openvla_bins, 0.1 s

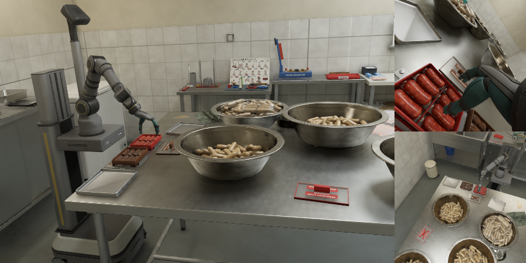R -237 2 1670, 5 95 30, 98 1 -20, 70, tips 13 -1 105, 18 80 107, 3 83 105. Base. Camera 1433, -6 -95 -30

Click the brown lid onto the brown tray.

146 130 122 128 127 127 163 128 130 128 128 126 128 128 125 128 128 128 128
